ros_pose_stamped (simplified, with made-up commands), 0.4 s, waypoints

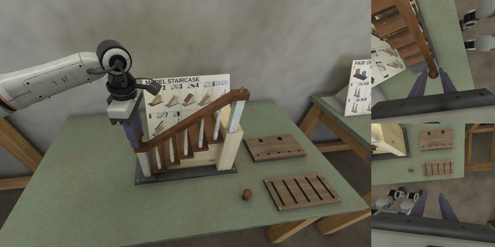R 389 -380 1077, 0 0 -100, 1 -100 0, 38. L 490 200 962, -1 0 -100, -100 -5 1, 39. Base. Head 6 43. Camera 152 9 1361, 73 8 -68, 11 -99 0
right_pose: {position: {x: 0.3893, y: -0.3801, z: 1.0774}, orientation: {x: 1.000, y: 0.003, z: -0.002, w: 0.001}}
right_gripper: {position: 0.0385}
left_pose: {position: {x: 0.4901, y: 0.2001, z: 0.9618}, orientation: {x: 0.724, y: -0.690, z: -0.003, w: 0.002}}
left_gripper: {position: 0.0395}
base: {forward: 0.0000, left: 0.0000, turn_left: 0.000}
head: {pan: 0.106, tilt: 0.752}

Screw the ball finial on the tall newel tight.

right_pose: {position: {x: 0.3893, y: -0.3801, z: 1.0775}, orientation: {x: 1.000, y: 0.003, z: -0.002, w: 0.001}}
left_pose: {position: {x: 0.4902, y: 0.2000, z: 0.9620}, orientation: {x: 0.947, y: -0.320, z: -0.003, w: 0.001}}
head: {pan: 0.105, tilt: 0.755}
